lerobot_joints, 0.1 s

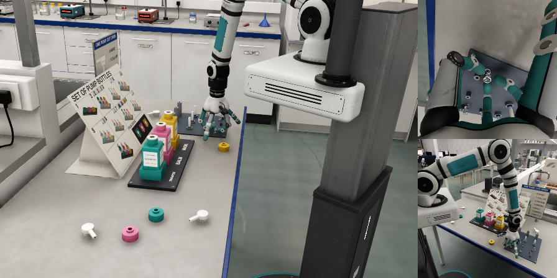R joints 17 62 103 1 15 -19, 514 -138 11, 0 0 -100, 100 3 0, 25, tips 0 -20 132, 112 -36 129, 12 16 133, -12 17 132, -112 -37 129. Torso joints 868. Base. Camera -357 1007 633, 56 -71 -42, -77 -63 4
{"j1.pos": 17.1, "j2.pos": 61.6, "j3.pos": 103.1, "j4.pos": 0.7, "j5.pos": 15.3, "j6.pos": -19.4, "grip.pos": 16, "thumb_x.pos": 0.0, "thumb_y.pos": -20.0, "thumb_z.pos": 132.4, "index_x.pos": 112.3, "index_y.pos": -36.5, "index_z.pos": 129.4, "middle_x.pos": 12.2, "middle_y.pos": 16.3, "middle_z.pos": 132.7, "ring_x.pos": -12.1, "ring_y.pos": 16.8, "ring_z.pos": 132.3, "little_x.pos": -112.5, "little_y.pos": -36.9, "little_z.pos": 129.1, "t1.pos": 868.5, "forward.pos": 0.0, "left.pos": 0.0, "turn_left.pos": 0.0}

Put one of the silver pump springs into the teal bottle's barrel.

{"j1.pos": 17.1, "j2.pos": 61.6, "j3.pos": 103.1, "j4.pos": 0.6, "j5.pos": 15.2, "j6.pos": -19.3, "grip.pos": 13, "thumb_x.pos": 0.0, "thumb_y.pos": -16.5, "thumb_z.pos": 132.3, "index_x.pos": 111.8, "index_y.pos": -36.4, "index_z.pos": 129.7, "middle_x.pos": 10.3, "middle_y.pos": 13.7, "middle_z.pos": 132.7, "ring_x.pos": -10.1, "ring_y.pos": 14.3, "ring_z.pos": 132.3, "little_x.pos": -112.5, "little_y.pos": -36.9, "little_z.pos": 129.0, "t1.pos": 868.4, "forward.pos": -0.1, "left.pos": 0.1, "turn_left.pos": 0.0}
